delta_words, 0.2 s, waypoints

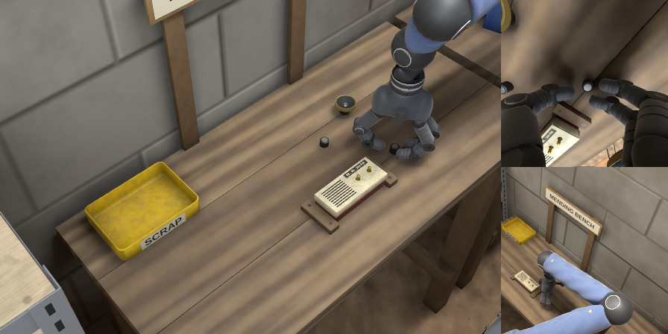R 262 959 849, 0 100 0, 97 0 -24, 30, tips 0 -27 159, 15 32 162, -15 19 158. Base. Camera 1820, -2 76 65, 100 3 0

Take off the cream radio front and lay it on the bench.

R left 3 up 30 near 4 tipaway 0 open 33t500485510i500514516m500522513 B500500500
